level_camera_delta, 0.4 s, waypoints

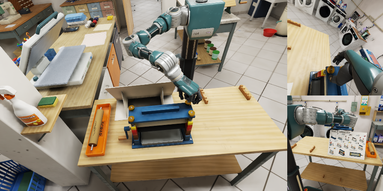R 163 533 486, 3 100 -1, 89 -3 -46, 44, tips 15 18 124, 23 76 125, 6 76 125, -10 40 66, -21 39 59. Base. Camera 1630, -7 71 70, 100 10 0

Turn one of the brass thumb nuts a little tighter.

R500519501500500500479t500512500i500489500m500488500r500500500l500500499 B500500500
